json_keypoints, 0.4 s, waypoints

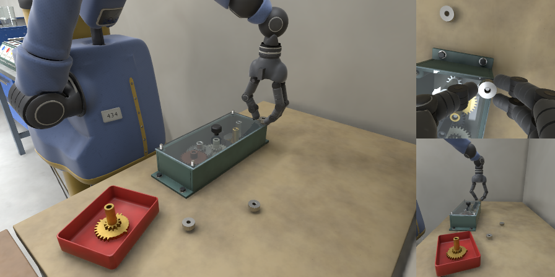R 591 207 925, 0 -1 -100, 99 11 0, 21, tips 0 -23 176, 15 21 179, -15 22 178. Base. Camera 1000 -501 1283, -58 65 -48, 74 67 0
{"arm": {"points": [590.9, 208.9, 1045.2, 570.7, 205.0, 925.2, 611.8, 209.7, 925.2], "thumb": [0.0, -22.6, 176.5], "index": [15.2, 20.8, 178.5], "middle": [-15.2, 21.7, 177.8]}, "base": [0.0, 0.0, 0.000]}

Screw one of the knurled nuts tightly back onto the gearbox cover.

{"arm": {"points": [592.2, 206.9, 1043.4, 580.2, 203.5, 923.5, 603.8, 209.2, 923.4], "thumb": [0.0, -18.0, 175.2], "index": [15.2, 15.9, 177.4], "middle": [-15.2, 18.7, 176.9]}, "base": [0.1, 0.0, 0.000]}
